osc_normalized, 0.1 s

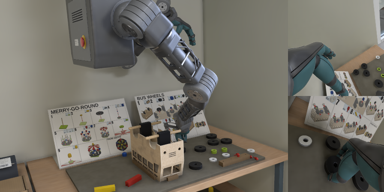R 409 130 26, 0 0 -100, 50 87 0, 34, tips 16 14 125, 14 82 125, 6 44 68, -10 40 60. L 496 190 552, 0 0 -100, -100 0 0, 96, tips 15 12 123, 21 -106 124, 4 -106 125, -13 -107 122. Base. Camera -365 -1076 589, 43 88 -19, 89 -45 -6

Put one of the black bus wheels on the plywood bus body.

[-0.002, -0.001, 0.064, 0.000, 0.000, 0.000, 0.60, -0.003, -0.055, 0.019, -0.005, 0.052, 0.020, 0.000, 0.000, 0.000, 0.000, 0.004, -0.008, 0.000, 0.000, 0.000, 0.000, 0.000, 0.000, -1.00, 0.000, 0.000, 0.000, 0.000, 0.000, 0.000, 0.000, 0.000, 0.000, 0.000, 0.000, 0.000, 0.000, 0.000, 0.000]
